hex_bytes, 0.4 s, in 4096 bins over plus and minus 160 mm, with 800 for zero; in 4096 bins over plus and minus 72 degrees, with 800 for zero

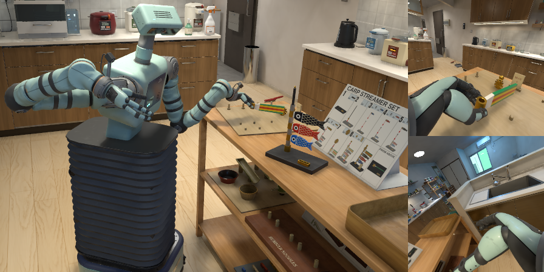R -151 389 1128, 85 39 35, 28 21 -94, 81, tips 13 -10 103, 18 89 104, 3 90 105. L 257 650 1937, 77 63 -14, -17 0 -99, 13, tips 13 -26 104, 21 -51 105, 5 -52 105. Base. Camera 732, 1 39 92, 100 -3 0

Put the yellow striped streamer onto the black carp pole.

800800800800800800000800800800800800800800800800B32A387C77D1826823FEE800800800800800800800800800800800800
